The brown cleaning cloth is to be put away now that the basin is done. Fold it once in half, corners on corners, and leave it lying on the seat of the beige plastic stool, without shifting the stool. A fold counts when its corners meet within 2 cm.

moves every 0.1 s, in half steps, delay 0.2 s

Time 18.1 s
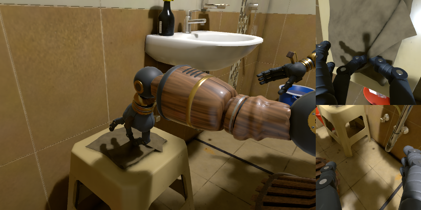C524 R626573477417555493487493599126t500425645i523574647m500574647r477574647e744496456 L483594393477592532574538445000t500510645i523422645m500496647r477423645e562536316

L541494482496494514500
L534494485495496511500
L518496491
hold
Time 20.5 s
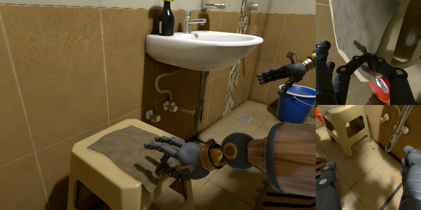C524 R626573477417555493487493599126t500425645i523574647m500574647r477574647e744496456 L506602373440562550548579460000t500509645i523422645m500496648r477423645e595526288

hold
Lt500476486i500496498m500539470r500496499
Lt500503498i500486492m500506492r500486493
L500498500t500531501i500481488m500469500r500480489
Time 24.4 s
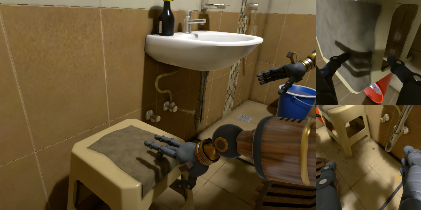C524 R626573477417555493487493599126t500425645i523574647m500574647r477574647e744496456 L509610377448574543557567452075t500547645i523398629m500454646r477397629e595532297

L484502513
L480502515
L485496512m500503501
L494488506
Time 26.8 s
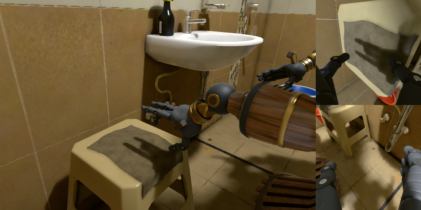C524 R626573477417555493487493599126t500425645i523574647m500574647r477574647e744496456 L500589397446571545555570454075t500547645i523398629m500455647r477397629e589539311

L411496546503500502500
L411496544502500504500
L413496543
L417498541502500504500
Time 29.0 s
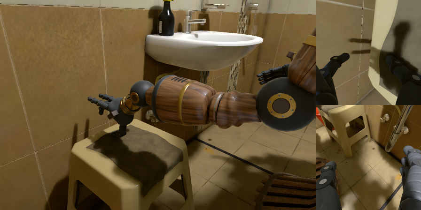C524 R626573476417555493487493599126t500425645i523574647m500574647r477574647e744496456 L456594420443567547552574457073t500545645i523398629m500455647r477397629e556538341

L489502509
L488504511
L488504511
L489504509t500505499
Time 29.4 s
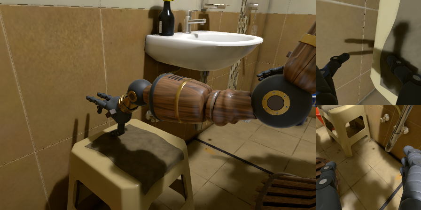C524 R626573476417555493487493599126t500425645i523574647m500574647r477574647e744496456 L454593422443567547552574457075t500547645i523398629m500455647r477397629e554537344

L494504506
hold
L500504500
hold
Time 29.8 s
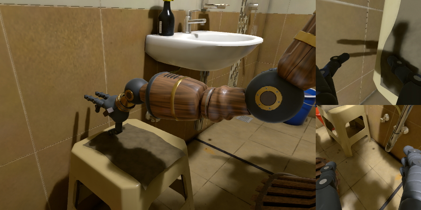C524 R626573476417555493487493599126t500425645i523574647m500574647r477574647e744496456 L452593423443567547552574457076t500549644i523398629m500455647r477397629e553536346

Lt500503500
hold
L501496498
L504486498t500502501
L519476489t500500501
L542472477t500498500
L567480465t500497500
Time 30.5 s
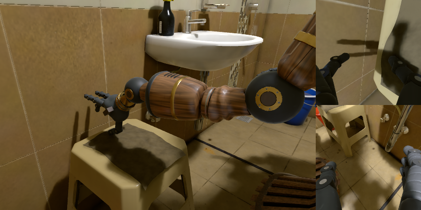C524 R626573477417555493487493599126t500425645i523574647m500574647r477574647e744496456 L453591423443567547552574457078t500551645i523398629m500455647r477397629e554537344

L585492459498500499500
L593500454498500496500
L596502454498500496500
L596502454t500499500
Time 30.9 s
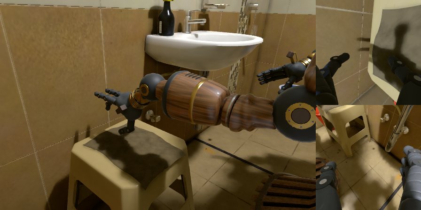C524 R626573477417555493487493599126t500425645i523574647m500574647r477574647e744496456 L471588414444569547553573456076t500548645i523398629m500455647r477397629e568541330

L596502454497500498500
L596502454498500496500
L596504454498500496500
L596504454
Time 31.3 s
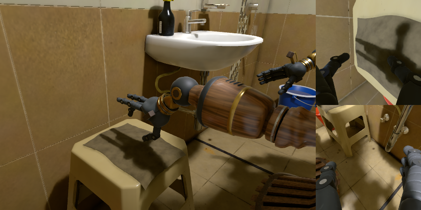C524 R626573477417555493487493599126t500425645i523574647m500574647r477574647e744496456 L492588403445571545554571455075t500548645i523398629m500455647r477397629e585540317

L596502454497500498500
L593504454498500496500
L587510457498500496500
L559534472
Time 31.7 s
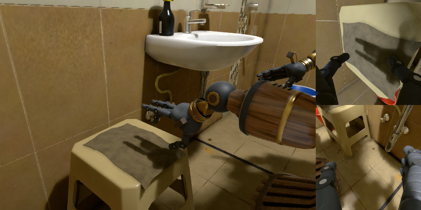C524 R626573477417555493487493599126t500425645i523574647m500574647r477574647e744496456 L513589393447573544556569454075t500548645i523398629m500455647r477397629e603536306

L527560489498500499500
L507568500
L499558502499500497500
L499536502
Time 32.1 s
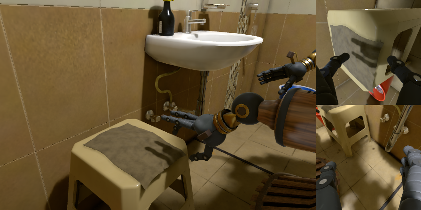C524 R626573477417555493487493599126t500425645i523574647m500574647r477574647e744496456 L522598390448574543557568453075t500548645i523398629m500455647r477397629e611534307

L499512502498500499500
hold
hold
L497500501503500502500t500496500m500504500
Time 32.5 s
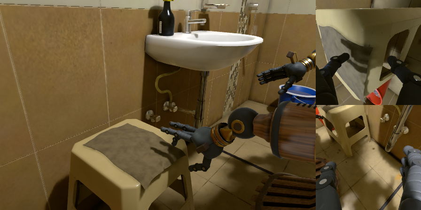C524 R626573476417555493487493599126t500425645i523574647m500574647r477574647e744496456 L521605390449575542558567453075t500548645i523398629m500455647r477397629e610535309

L496498502506500506500
L491498506504500508500m500504500
L488496511506500506500t500496500m500505500
L487496513507500507500t500495500m500505500
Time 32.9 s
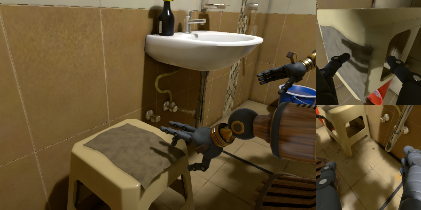C524 R626573476417555493487493599126t500425645i523574647m500574647r477574647e744496456 L520604391446572544555570454069t500545645i523398629m500458647r477397629e610535309

L486496510506500509500m500505500
L490494508506500509500t500495500m500505500
L493494507506500506500t500495500m500505500
L495494504t500495500m500505500
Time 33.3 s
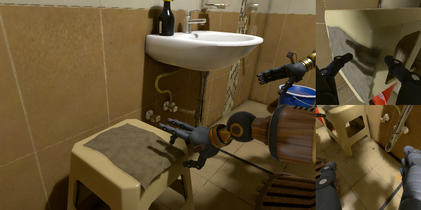C524 R626573477417555493487493599126t500425645i523574647m500574647r477574647e744496456 L517603393442566548551575458059t500540645i523398629m500463647r477397629e610536310

L497492501502500501500t500495500m500505500
L501490498t500495500m500506500
L503490499t500495500m500506500
L501492498t500495500m500506500
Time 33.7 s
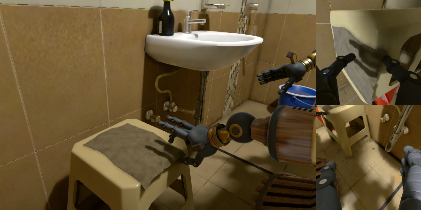C524 R626573477417555493487493599126t500425645i523574647m500574647r477574647e744496456 L517602394441564549550576459050t500536645i523398629m500468647r477397629e610535309

L502494497t500495500m500506500
L502498497t500495500m500506500
L504502498t500495500m500506500
Lt500495500m500506500
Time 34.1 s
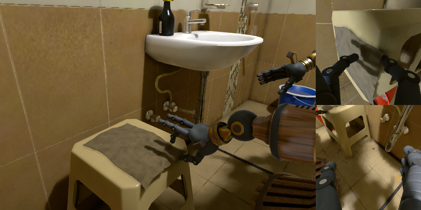C524 R626573477417555493487493599126t500425645i523574647m500574647r477574647e744496456 L517600393441565549550576459038t500531645i523398629m500475647r477397629e610535308

L503502499t500495500m500506500
L502502497t500495500m500506500
L502502497t500495500m500506500
L502502497t500495500m500506500
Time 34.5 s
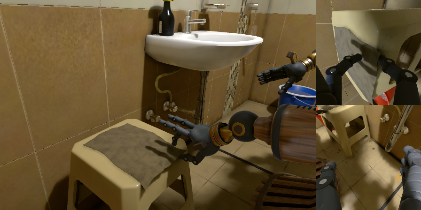C524 R626573477417555493487493599126t500425645i523574647m500574647r477574647e744496456 L518601393441564549550576459026t500525645i523398629m500482647r477397629e611535308

L504504498t500495500m500506500
Lt500495500m500506499
L503502499t500495500m500506499
L502502497t500495500m500506500
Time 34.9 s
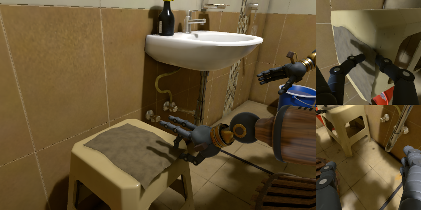C524 R626573477417555493487493599126t500425645i523574647m500574647r477574647e744496456 L519602392441564549550576459014t500520645i523398629m500488647r477397629e611535308

L502502497t500495500m500505500
Lt500495500m500505500
Lt500495500m500506500
L501500498t500495500
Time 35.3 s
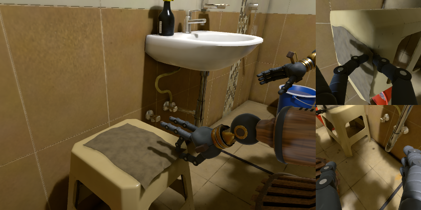C524 R626573476417555493487493599126t500425645i523574647m500574647r477574647e744496456 L519602392441564549550576459001t500514645i523398629m500495647r477397629e611534308

Lt500494500
Lt500493499
Lt500496499m500505498
Lt500484492i500503503m500524486r500503503
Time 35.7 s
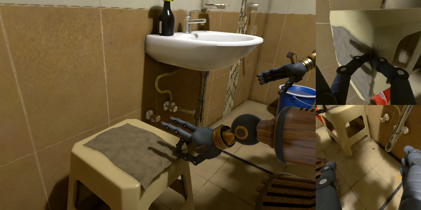C524 R626573477417555493487493599126t500425645i523574647m500574647r477574647e744496456 L519602392441564549550576459000t500512647i523398629m500495649r477397629e611534308

L497490501498500499500t500473484i500506505m500540471r500506505
L488466499496500495500t500465476m500548457
L478444497494500494500t500465477i500506505r500506505
L468434498492500490500i500506505m500546459r500506505
L456438504492500490500i500507505r500506505
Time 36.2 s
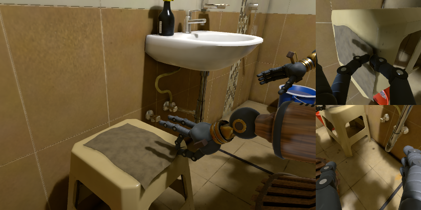C524 R626573476417555493487493599126t500425645i523574647m500574647r477574647e744496456 L516594391444568547553573457000t500511646i523404634m500498647r477404634e608534305

L438462517493500493500i500507505r500507505
L425482527496500495500
L421490531496500495500i500505503
L422490530494500494500r500502501
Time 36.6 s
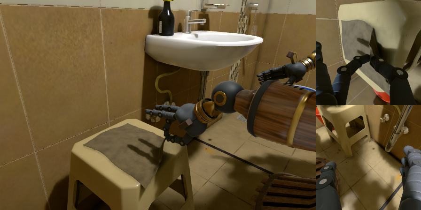C524 R626573477417555493487493599126t500425645i523574647m500574647r477574647e744496456 L504587394447573544556569454000t500511646i523410639m500498647r477410640e593537306

L422488530493500493500r500502501
L421488529493500493500i500504502r500503501
L421490529492500490500r500503502
L426494535489500488500i500504502r500504502
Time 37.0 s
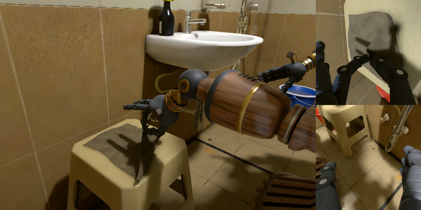C524 R626573476417555493487493599126t500425645i523574647m500574647r477574647e744496456 L487585401451577540559564451000t500511645i523415642m500498647r477413641e575539316

L441502549487500487500i500503502r500505502
L457508560488500485500i500503501r500502501
L470510559488500485500r500503501
L479508546491500489500i500501500r500504501
